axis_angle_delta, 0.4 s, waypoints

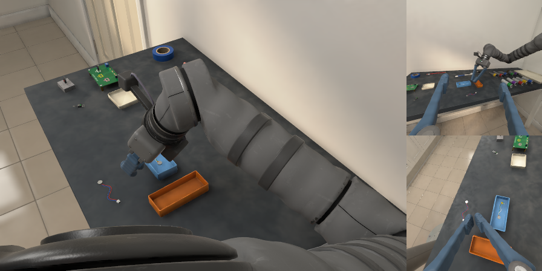R 499 -170 74, 34 45 -83, 80 -60 0, 4. L 476 111 218, 11 -99 -7, -99 -11 -8, 124. Camera -9 -274 586, 74 -4 -67, -8 -100 -3

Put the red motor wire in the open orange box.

right position: -5.9 0.9 -0.8; rotation: 0.00 0.05 -1.00 11.7; gripper: 0.7
left position: 0.0 0.0 0.0
